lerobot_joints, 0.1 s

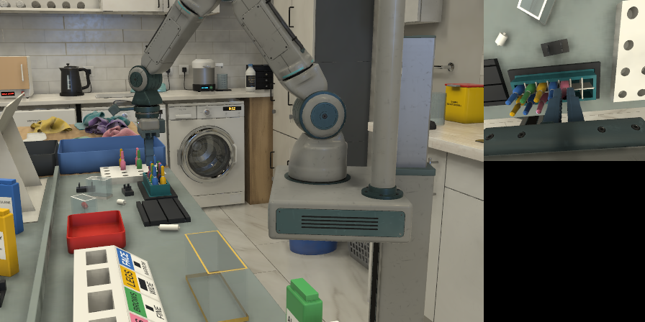R joints -11 28 -24 113 16 42 -47, 513 -71 86, 0 -1 -100, 40 -92 1, 7. Torso joints 538. Base. Camera 110 1258 381, 11 -97 -21, -99 -11 -1
{"j1.pos": -11.0, "j2.pos": 28.4, "j3.pos": -24.3, "j4.pos": 113.3, "j5.pos": 16.5, "j6.pos": 41.5, "j7.pos": -46.9, "grip.pos": 7, "t1.pos": 537.9, "forward.pos": 0.0, "left.pos": 0.0, "turn_left.pos": 0.0}

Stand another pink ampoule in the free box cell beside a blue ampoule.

{"j1.pos": -10.7, "j2.pos": 28.5, "j3.pos": -24.1, "j4.pos": 113.3, "j5.pos": 16.8, "j6.pos": 41.5, "j7.pos": -47.2, "grip.pos": 6, "t1.pos": 537.8, "forward.pos": 0.0, "left.pos": 0.0, "turn_left.pos": 0.0}
